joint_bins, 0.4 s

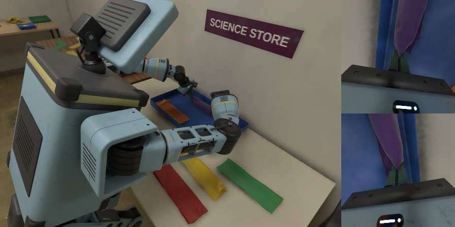R joints 104 21 -84 62 62 -58 -43, 728 -141 37, 48 12 -87, 88 -5 48, 4. L joints 112 15 -100 52 81 -48 -54, 744 116 36, 46 -18 -87, -88 7 -48, 3. Torso joints 385. Base. Camera -72 -565 714, 53 58 -62, 75 -66 2

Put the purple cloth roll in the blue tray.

129 122 128 118 133 121 124 0 127 121 129 116 134 119 123 0 128 128 128 128
